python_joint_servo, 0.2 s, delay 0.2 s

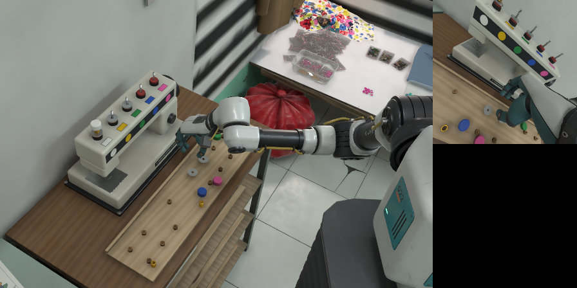R joints -3 36 108 12 -73 42, 431 -438 122, 0 0 -100, 86 -51 0, 32, tips 15 23 124, 24 70 125, 7 70 125, -10 40 66, -21 39 60. Torso joints 390. Base. Camera 439 494 1207, -5 -66 -75, -100 0 7
arm.servo_j([-0.047, 0.624, 1.877, 0.207, -1.267, 0.740])
arm.gripper.move(0.032)
arm.move_thumb(0.015, 0.023, 0.124)
arm.move_index(0.024, 0.070, 0.125)
arm.move_middle(0.007, 0.070, 0.125)
arm.move_ring(-0.010, 0.040, 0.066)
arm.move_little(-0.021, 0.039, 0.060)
torso.move(0.390)
base.move(0.000, 0.000, 0.000)

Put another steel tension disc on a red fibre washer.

arm.servo_j([-0.069, 0.518, 1.720, 0.117, -1.096, 0.697])
arm.gripper.move(0.031)
arm.move_index(0.024, 0.069, 0.125)
arm.move_little(-0.021, 0.039, 0.059)
